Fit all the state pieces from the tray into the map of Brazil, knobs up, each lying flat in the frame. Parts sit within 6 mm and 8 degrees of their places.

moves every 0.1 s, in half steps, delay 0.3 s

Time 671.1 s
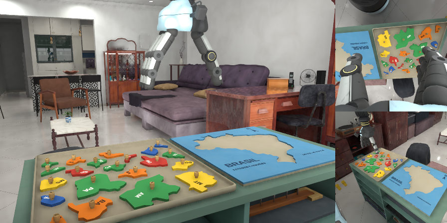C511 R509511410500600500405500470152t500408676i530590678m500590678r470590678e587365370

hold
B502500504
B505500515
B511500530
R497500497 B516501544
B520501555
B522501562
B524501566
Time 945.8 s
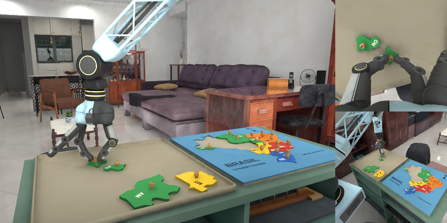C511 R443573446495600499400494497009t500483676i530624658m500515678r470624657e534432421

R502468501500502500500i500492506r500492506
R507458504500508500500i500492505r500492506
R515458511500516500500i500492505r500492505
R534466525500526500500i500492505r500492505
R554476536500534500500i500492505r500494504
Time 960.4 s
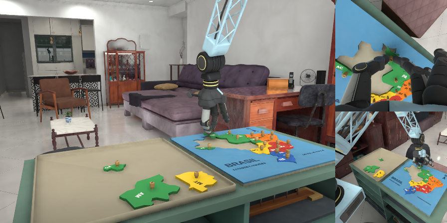C511 R544569514505598518554483582006t500484675i530613666m500514677r470607671e564415429

R496488505491484501500i500492505
R496504505489480501500
R492512504489478501500
R494514505489478501500e531522528
R497512503491482501500
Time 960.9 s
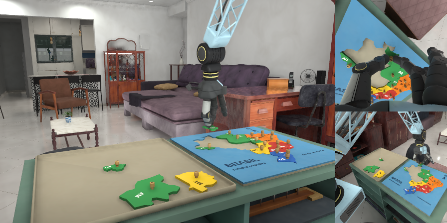C511 R544563514503599513546487588006t500484675i530600674m500514677r470608670e568411428

R499512502494486500500
hold
R498500499498498499500
hold
hold
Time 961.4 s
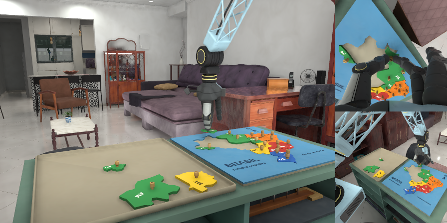C511 R542566515501600506531494595006t500484675i530599675m500514677r470608670e574416434

R499516497
R499530497500502500500
R500532500
R499522502
R500514500
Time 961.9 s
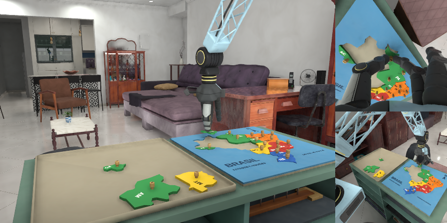C511 R542568515502600505531494595006t500484675i530599675m500514677r470608670e574417435

R499510502500498500500
hold
hold
R500504500
hold
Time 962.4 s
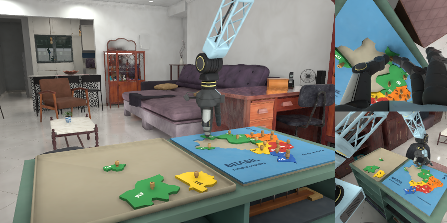C511 R542572515502600505531495595006t500484675i530599675m500513677r470608670e573421437

hold
hold
R502502501
R504502499
R506502500
R502502501
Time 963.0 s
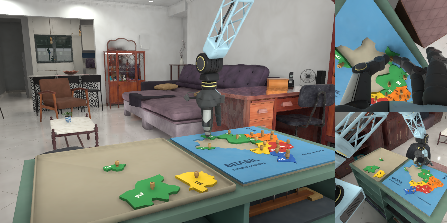C511 R542572515502600505531495595006t500484675i530599675m500513677r470608670e573421437

R497504501
hold
R497502501
hold
hold
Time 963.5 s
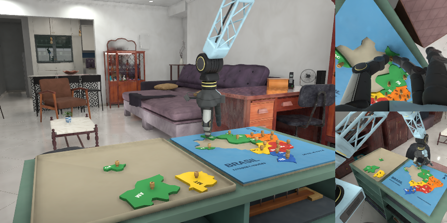C511 R542573515502600505531495595006t500484675i530599675m500513677r470608670e573421437

hold
R500498500
R500492500
R500486500
R500484500
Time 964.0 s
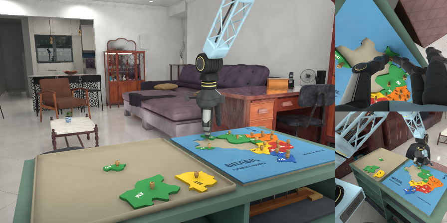C511 R542572515502600505531494595006t500484675i530599675m500513677r470608670e573421437

hold
hold
hold
R501500498501500498500
R501502496
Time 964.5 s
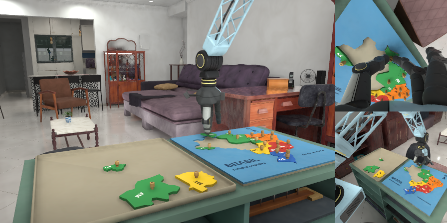C511 R542570515502600505531495595006t500484675i530599675m500513677r470608670e573419436

R499508497501500498500
R500512500
R499514502500498500500
R501510503
hold
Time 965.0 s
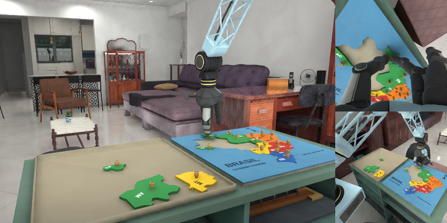C511 R542571515503600506531494595006t500484675i530599675m500513677r470608670e572420436

hold
Rt500505498m500492497
Rt500499500m500499500
Rm500501500
hold
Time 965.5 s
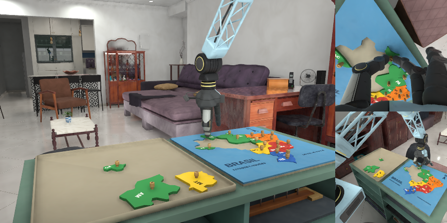C511 R542572515503600506530494595006t500484675i530599675m500513677r470608670e572421436

Rt500499500m500501500
R500502500m500501500
Rt500496500m500504500
Rt500496500
Rt500495500
Rm500501500
R500492500
R500478500
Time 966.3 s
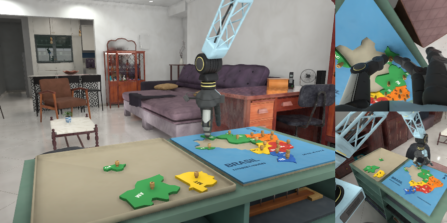C511 R542573515503600506530494595014t500480675i530599675m500517677r470608670e572421436

R500466500t500500501i500510494m500502500r500506496
R501462498i500515491m500502501r500508494
R500468500i500520487m500502501r500508494
R500480500498502499500i500514490r500508494
Ri500510492m500501500r500509492
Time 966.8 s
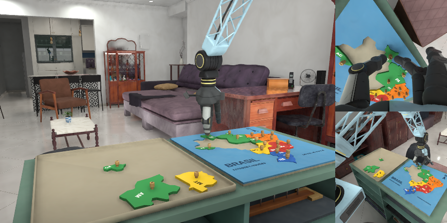C511 R542569515503600506530494595019t500476675i530600674m500518677r470609670e572418435

R498498499i500505495r500507493
hold
Ri500505496
Ri500503497r500505496
R503506499505500504500i500506495r500508493
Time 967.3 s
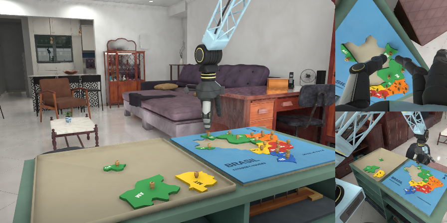C511 R542564515503600505531495595020t500477676i530619662m500521678r470619662e573416433

R502514492516500509500r500505496
R503520490518500510500r500503497
R501524496
R499528502
R499526504
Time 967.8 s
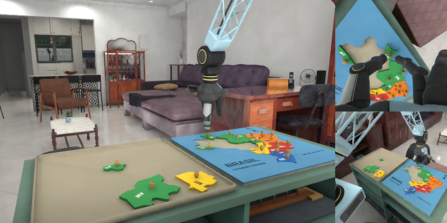C511 R542566514499599512531489594021t500477676i530623659m500521678r470624658e574414433

R497516501
hold
hold
hold
R502502501497500501500
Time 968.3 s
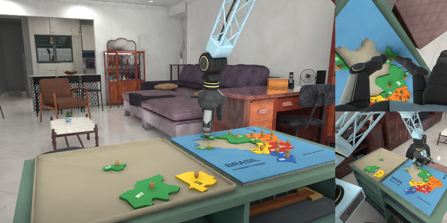C511 R542572515498599514531487594021t500477676i530624657m500521678r470624657e573417434

R504502501496500505500
R504502501
hold
hold
hold
Rt500502500m500499500
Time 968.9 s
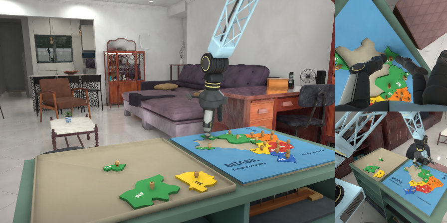C511 R543572515496599512532490594021t500477676i530624657m500521678r470624657e576417435

Rt500505500m500496500
Rt500505500
Rt500505500m500496500
Rt500500499m500495500
hold
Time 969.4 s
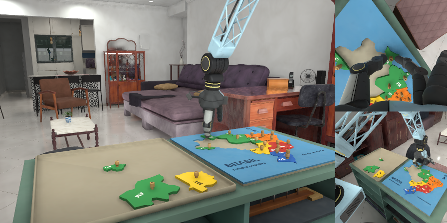C511 R542572515496599512531490594016t500479676i530624657m500519678r470624657e576417435

Rt500503499m500497499r500499501
Rt500508498i500497502m500492496r500495505
Rt500512496i500493506m500486493r500493506
Rt500510497i500492506m500488495r500493506
R500498500i500492506m500488495r500492506
